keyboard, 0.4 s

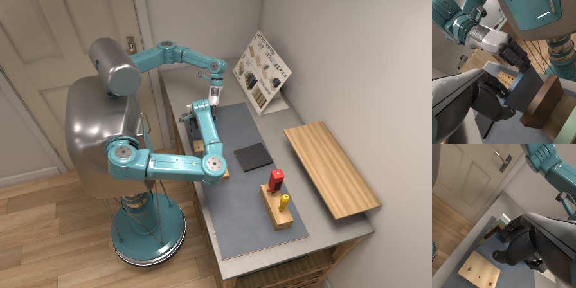R -95 1044 980, 0 100 1, -19 -1 98, 36, tips 15 25 124, 23 80 127, 4 72 126. L -14 1043 1045, 1 100 -1, 9 1 100, 36, tips 15 -24 124, 20 -78 128, 4 -73 127. Base. Camera 1219, 0 78 63, 100 0 0

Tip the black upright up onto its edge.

R> a1 r29 w1 x6 index -2 -13 -2 middle 0 -3 -1 L> d1 r29 x4 index 1 12 -2 middle 0 3 -2
